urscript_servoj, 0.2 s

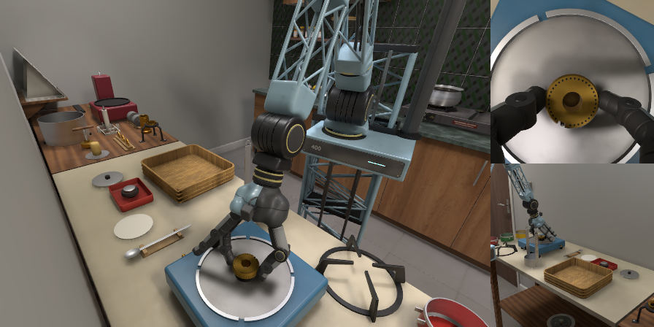R joints 0 27 -1 123 13 8 68, 697 1 102, 38 2 -93, 16 -99 4, 51, tips 0 -38 176, 30 103 173, 0 36 178, -30 96 176. Torso joints 504. Camera 1006 203 534, -73 -50 -47, -58 82 3
servoj([-0.0020, 0.4781, -0.0128, 2.1468, 0.2206, 0.1351, 1.1850])
rq_move(170)
set_thumb([0.000, -0.038, 0.176])
set_index([0.030, 0.103, 0.173])
set_middle([0.000, 0.036, 0.178])
set_ring([-0.030, 0.096, 0.176])
set_torso([0.504])

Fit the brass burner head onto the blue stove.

servoj([-0.0003, 0.4802, -0.0110, 2.1465, 0.2212, 0.1345, 1.1844])
rq_move(194)
set_thumb([0.000, -0.035, 0.175])
set_index([0.030, 0.104, 0.172])
set_middle([0.000, 0.031, 0.177])
set_ring([-0.030, 0.095, 0.176])
